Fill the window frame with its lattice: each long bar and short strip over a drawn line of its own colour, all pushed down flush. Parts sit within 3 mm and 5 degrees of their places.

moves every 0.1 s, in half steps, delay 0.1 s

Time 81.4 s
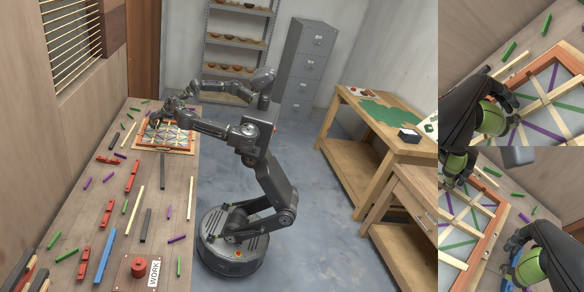C533 R458722685499600501400499501021t515529624i524564626m507565625r490540566l479539560e553680715 L430732639498600499600502505005t515463624i524442625m507444625r490460566l479461560e483674568

Lt500495500i500505500m500505500
L502506498t500497500m500501500
L501512496t500495498i499503499m499503498r500500499l500500499
L501518496t500491496i499504498m499505497r500500497l500500497
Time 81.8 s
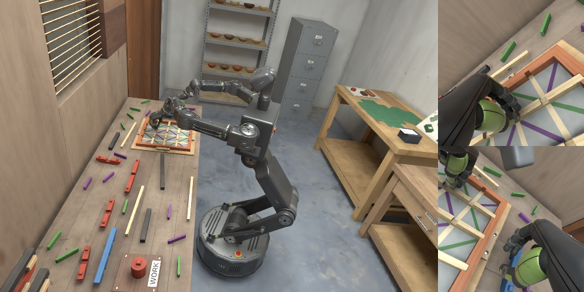C533 R458722685499600501400499501021t515529624i524564626m507565625r490540566l479539560e553680715 L430733639498600499600502504000t515459625i524448625m507448626r490460566l479461560e483675568

L502518498t501491497i499504499m499506498l501500497
L503518497500500498500t500496499i500501500m500502500r500500497
Lt501493498i500502499m500503500r500500497l500500498
Ll500500498
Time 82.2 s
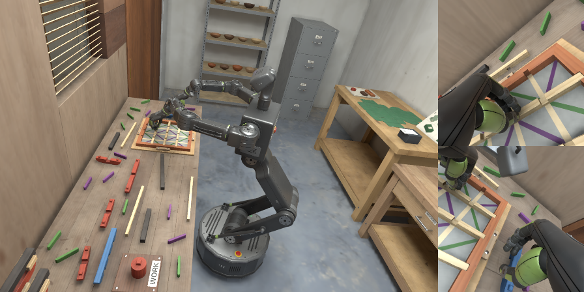C533 R459722685499600501400499501021t515529624i524564626m507565625r490540566l479539560e553680715 L429734639498600500600502504000t515458624i523449625m506451624r490460563l479461557e483676569

Lr500499498l500499498
Lr500499498
L503510497
L503494497
L503476497t501495498i499501500m500501500r500499500
